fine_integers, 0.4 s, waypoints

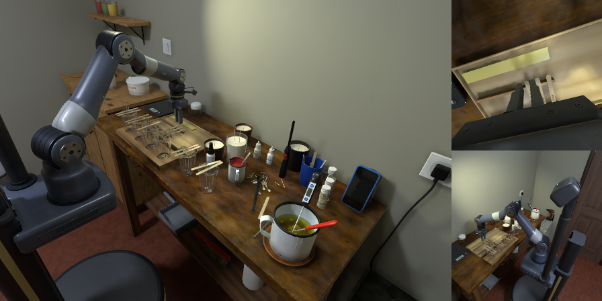R 605 148 50, 0 0 -100, -2 -100 0, 16. Base. Camera -57 -816 618, 61 58 -54, 71 -70 4
60486,14776,4969,31368,-335,-68,1594,0,0,0

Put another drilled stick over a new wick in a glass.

60601,14758,4913,31388,-328,17,1594,0,-2,1
